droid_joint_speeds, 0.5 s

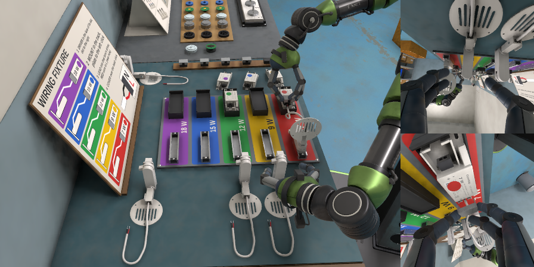R joints -30 -7 85 -155 39 25, 367 81 74, -26 59 -76, -97 -15 21, 19, tips 0 -19 145, 12 24 147, -12 9 143. L joints 71 4 64 66 -89 136, 329 409 99, 27 -82 -50, 95 31 0, 65, tips 0 42 146, 12 -40 147, -12 -40 146. Torso joints 802. Base. Camera 331 999 764, 24 -68 -69, -95 -31 -3

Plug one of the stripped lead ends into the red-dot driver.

[0.00, 0.02, -0.05, -0.02, -0.03, 0.01, 0.97, 0.000, 0.000, 0.000, 0.000, 0.000, 0.000, 0.000, 0.000, 0.000, 0.00, 0.00, 0.00, 0.00, 0.00, 0.00, 0.48, 0.000, 0.000, 0.000, 0.000, 0.000, 0.000, 0.000, 0.000, 0.000, 0.000, 0.000, 0.000, 0.000]
